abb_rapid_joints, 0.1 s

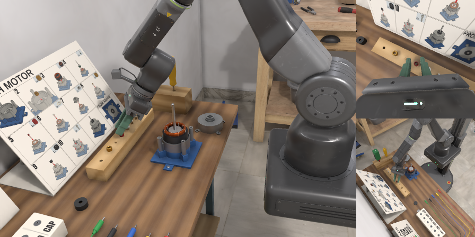R joints 10 45 93 64 24 86, 595 -43 69, 53 28 -80, 46 -89 0, 24. Torso joints 488. Camera 178 674 579, 27 -81 -52, -96 -27 -7
MoveAbsJ [10.3,44.7,93.3,64.0,24.4,86.5], vmax, fine, tool0;
g_MoveTo 24.4;
Set_torso [487.7];

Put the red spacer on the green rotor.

MoveAbsJ [10.7,45.9,93.2,66.1,24.2,83.8], vmax, fine, tool0;
